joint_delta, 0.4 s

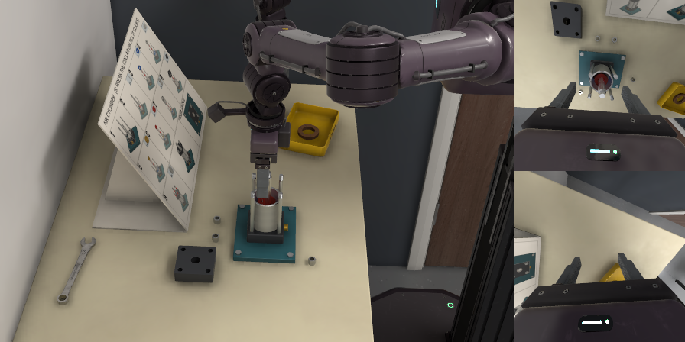R joints 99 52 -128 102 -58 -1 -158, 448 -284 935, 0 0 -100, -91 -43 0, 70. L joints 106 38 -120 109 -67 5 -21, 446 165 1015, 0 0 -100, 0 -100 0, 86. Torso joints 850. Base. Camera 424 1305 1995, 2 -76 -65, -100 -4 2

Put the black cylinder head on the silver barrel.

R501500500500499501500500 L500495461350520555363505 B500500500
